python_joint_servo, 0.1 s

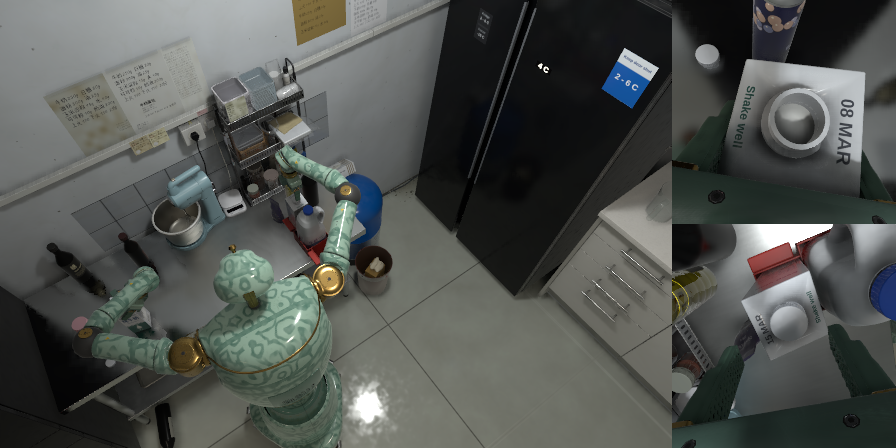R joints 117 48 -110 76 -111 107 85, 560 -355 264, 0 0 -100, -100 5 0, 70. L joints 104 56 -115 110 99 -123 -3, 479 423 163, 15 65 -74, 98 -20 1, 69. Torso joints 327. Base. Camera -548 31 1771, 49 -25 -84, -50 -86 -3
right.servo_j([2.040, 0.832, -1.914, 1.324, -1.931, 1.870, 1.476])
right.gripper.move(0.070)
left.servo_j([1.817, 0.982, -2.008, 1.914, 1.722, -2.151, -0.044])
left.gripper.move(0.069)
torso.move(0.327)
base.move(0.000, 0.000, 0.000)

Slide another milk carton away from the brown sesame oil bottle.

right.servo_j([2.048, 0.834, -1.914, 1.327, -1.932, 1.876, 1.474])
left.servo_j([1.823, 0.974, -2.025, 1.920, 1.721, -2.148, -0.028])
left.gripper.move(0.064)
torso.move(0.324)
